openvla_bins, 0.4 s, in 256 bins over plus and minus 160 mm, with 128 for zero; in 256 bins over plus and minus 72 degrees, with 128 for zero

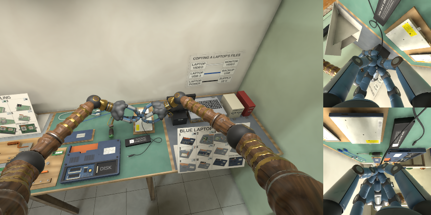R -118 72 1019, -81 46 36, -32 16 -93, 3, tips 0 -9 176, 16 -1 179, 2 13 177, -15 -2 178. L -158 59 998, 82 32 48, -57 56 60, 6, tips 0 12 177, 14 1 177, 0 -13 177, -12 0 177. Base. Camera 952, 0 -68 -73

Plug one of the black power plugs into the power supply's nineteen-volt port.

128 128 128 128 128 128 0 128 128 128 128 128 128 128 128 128 129 128 127 128 128 128 128 128 128 12 127 136 132 136 129 131 128 117 133 119 128 132 128 128 128
